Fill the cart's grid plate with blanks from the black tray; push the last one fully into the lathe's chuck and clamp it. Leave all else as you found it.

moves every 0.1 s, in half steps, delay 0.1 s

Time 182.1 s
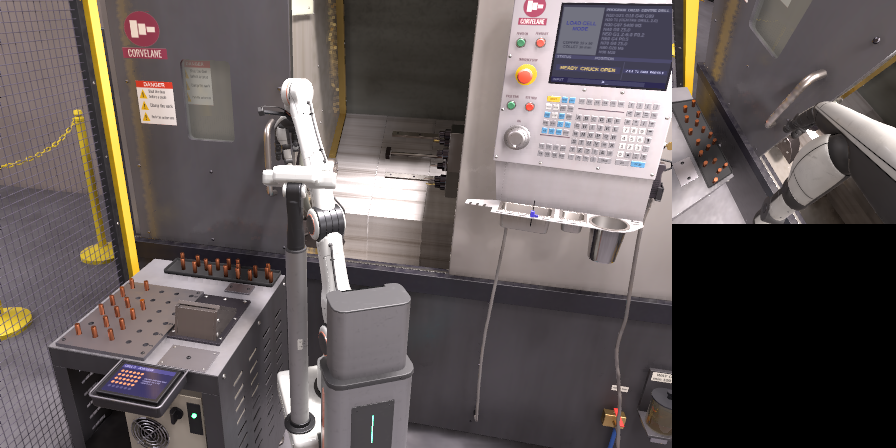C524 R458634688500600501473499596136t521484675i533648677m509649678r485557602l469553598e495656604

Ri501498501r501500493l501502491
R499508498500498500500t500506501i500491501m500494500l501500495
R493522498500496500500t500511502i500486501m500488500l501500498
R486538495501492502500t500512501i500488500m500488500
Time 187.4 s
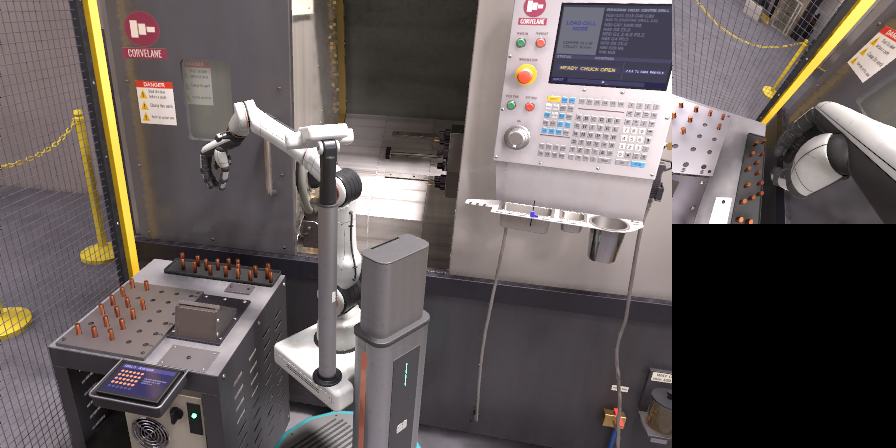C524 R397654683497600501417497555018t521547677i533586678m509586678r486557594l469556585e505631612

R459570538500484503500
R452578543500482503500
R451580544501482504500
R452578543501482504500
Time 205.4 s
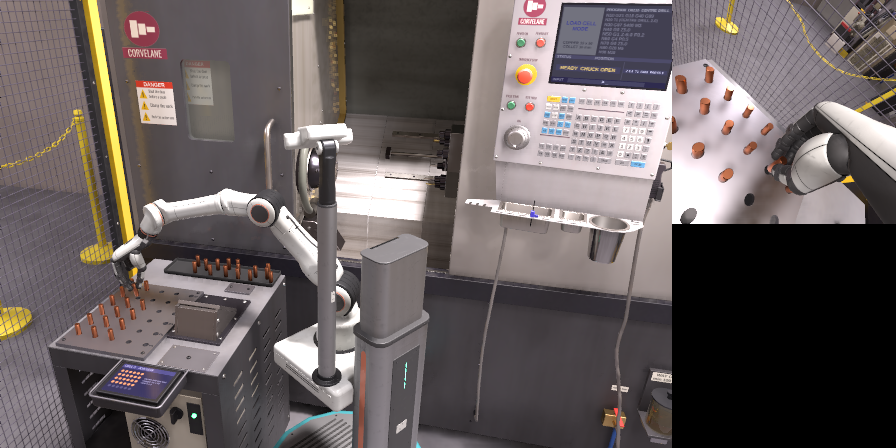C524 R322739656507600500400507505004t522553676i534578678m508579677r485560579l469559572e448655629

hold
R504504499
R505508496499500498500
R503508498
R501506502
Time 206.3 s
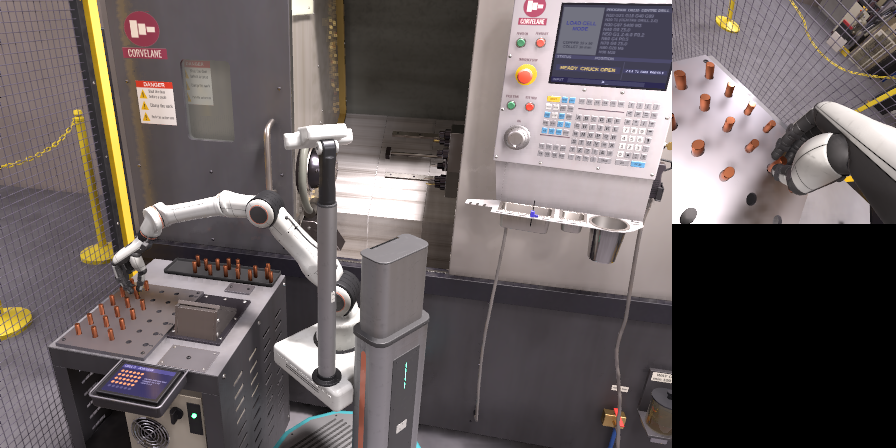C524 R322743656508600500400508505004t522553676i534578678m508579677r485560579l469559572e447656630

R519506498502500523500t500511496i498493497r500501500
R519508498501502524500
R516506501500500517500
R507502502499500506500
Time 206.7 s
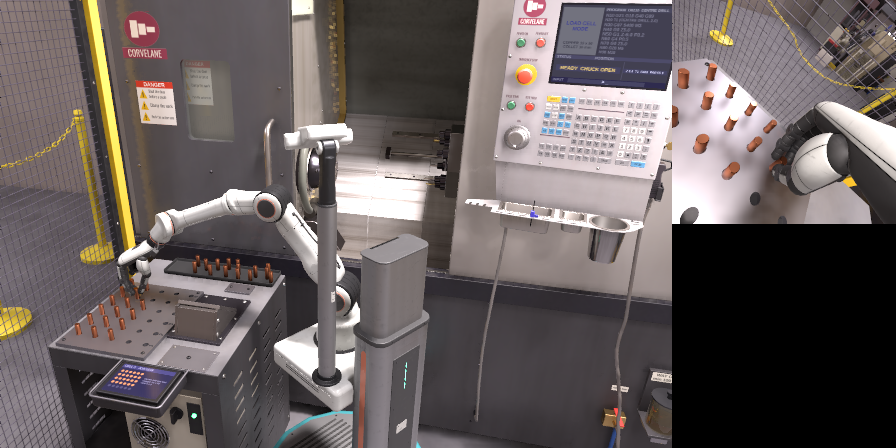C524 R324745656494600501400494505004t521553676i534578677m508579677r486561580l469559572e454650628

R503498500
hold
Rt501509497i499495498m500496498
R502498499t500503499i499498499m500499499
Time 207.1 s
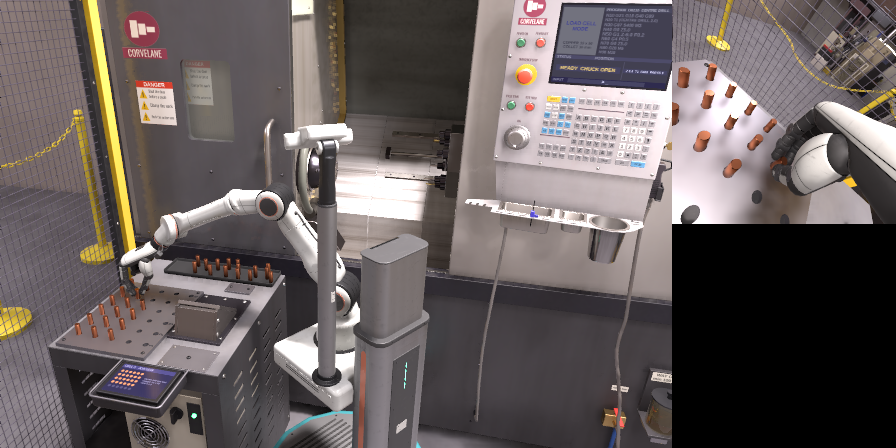C524 R324745656491600501401491505004t521553676i534578677m508579677r486561580l469559573e455649629

R502500499t500499500i500501500m500501500
Rt500499500i500501500m500501500
R503496500t500498500i500502500m500502500
R503482500t500498500i500502500m500502500
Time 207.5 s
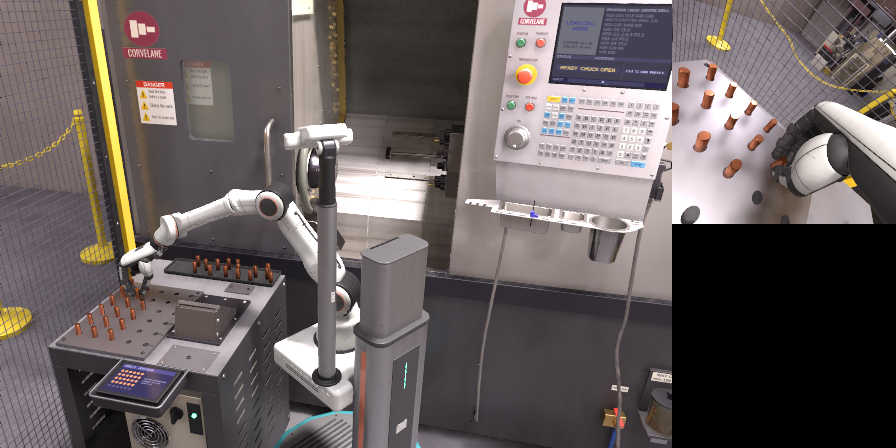C524 R324745656491600501400491505008t521551676i534579678m508581677r486561580l469559573e455649629

R503466500t500497500i500503500m500503500
R506446505
R511438514t500499500
R521448534i500503500m500502500r500499502l501497504
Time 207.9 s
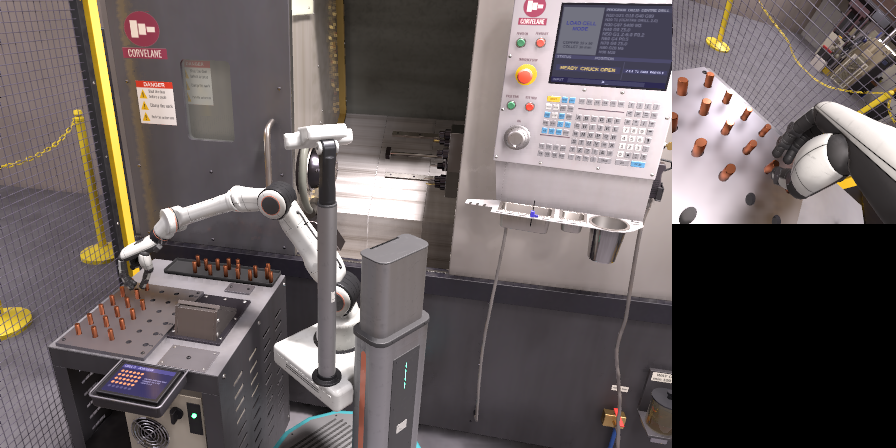C524 R324737657491600501401491505014t521548676i534582678m508584677r486561580l469559573e457648628

R532468553500498500500t501499500r500497509l500498504
R544488572500496500500t501499501r500498506l501498508
R553494588500496500500m501501501r500499504l501499506
R556498591500496500500i499501501r500500503l501500503
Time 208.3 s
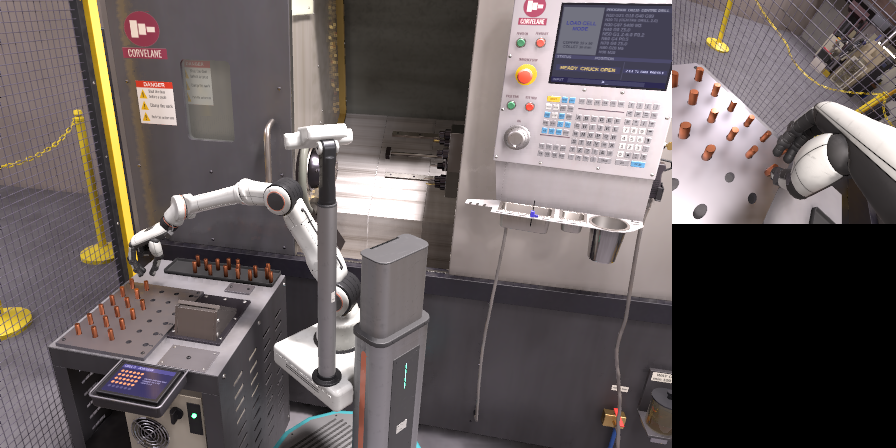C524 R332732669491600501400491503017t521547676i534585678m508586677r486558587l469556579e462645631

R555498594l501500502
R553498590500498500500r500500503l501500502
R555498594500496500500r500500503l500500502
R556498591r500500503l500500502
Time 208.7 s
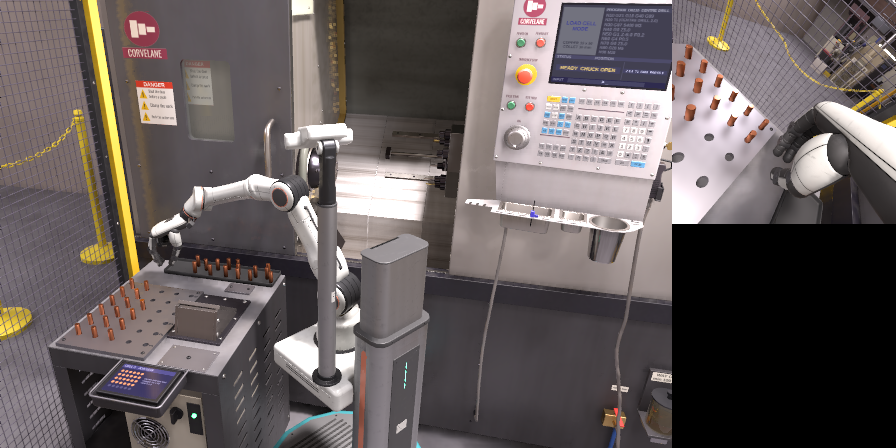C524 R343731690490600501400490501018t521547677i533586679m509586678r486558590l470556582e466645638

R556498591500496500500r500500503
R555498594r500499502l501499501
R553498590500498500500
R548498581499498498500
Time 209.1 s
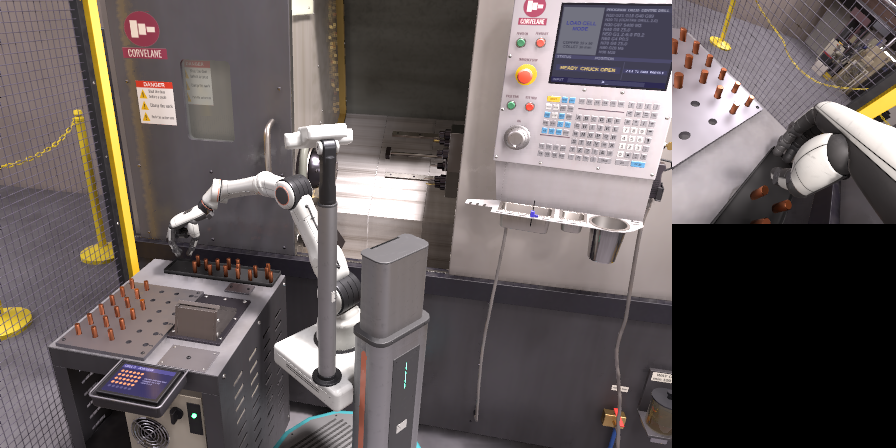C524 R355732710490599501401490498018t521547677i533586679m509586678r486557593l470556584e468647646

R539498566499498498500
R528504547502498499500
R518506527
R510502510
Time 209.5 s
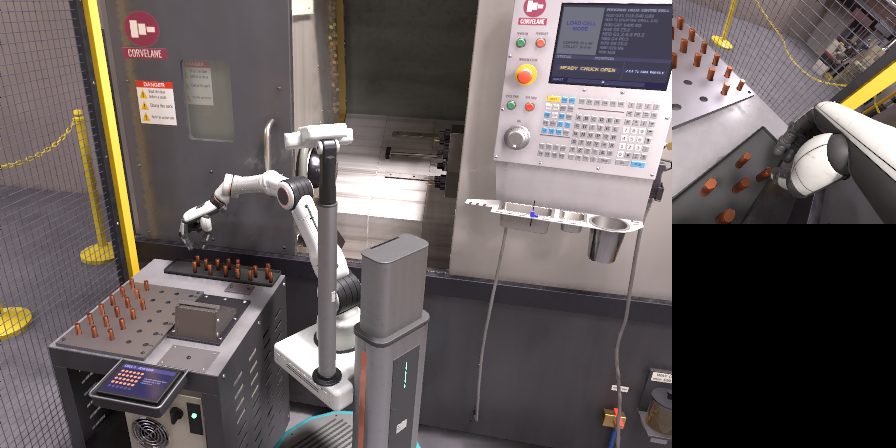C524 R362732723490599501401490496018t521547677i533586679m509586678r486557593l470555584e469651653

hold
R502500499
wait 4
R500498497
hold
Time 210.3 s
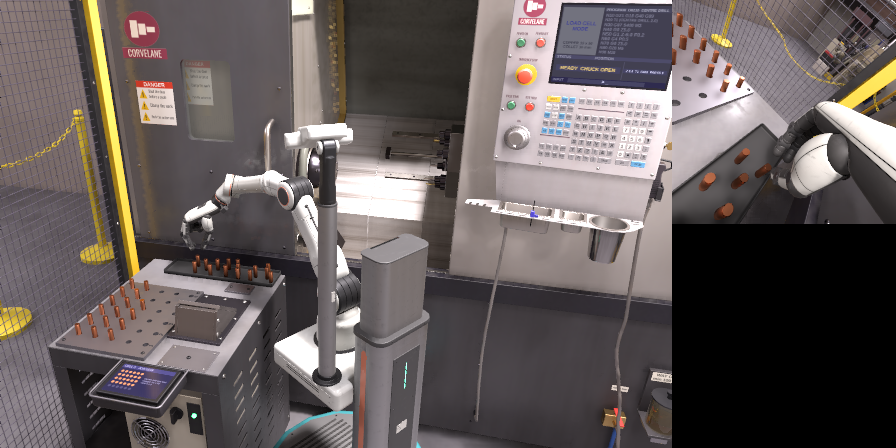C524 R363733724490600501401490496018t521547677i533586679m509586678r486557593l470555584e469651654

hold
hold
R503510498
R504522495
